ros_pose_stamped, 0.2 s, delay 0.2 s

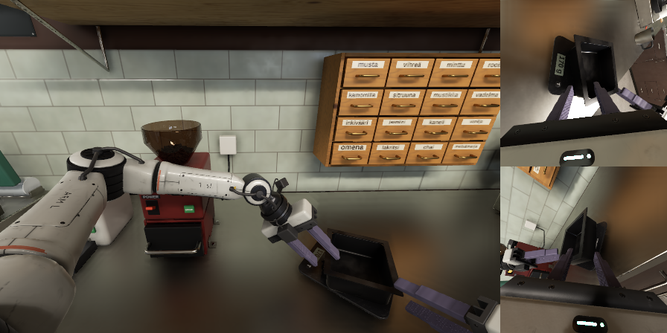R 592 36 80, 38 83 -40, 18 -49 -85, 52. L 568 214 87, 45 -51 -74, 27 -70 65, 52. Camera 138 64 506, 67 63 -38, 69 -73 0
right_pose: {position: {x: 0.5925, y: 0.0355, z: 0.0800}, orientation: {x: -0.835, y: 0.022, z: -0.216, w: 0.505}}
right_gripper: {position: 0.0522}
left_pose: {position: {x: 0.5678, y: 0.2136, z: 0.0873}, orientation: {x: 0.907, y: 0.211, z: 0.171, w: 0.321}}
left_gripper: {position: 0.0515}

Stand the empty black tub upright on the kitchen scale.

right_pose: {position: {x: 0.5702, y: -0.0105, z: 0.1151}, orientation: {x: -0.837, y: 0.021, z: -0.217, w: 0.501}}
left_pose: {position: {x: 0.5433, y: 0.2417, z: 0.1445}, orientation: {x: 0.907, y: 0.211, z: 0.171, w: 0.321}}
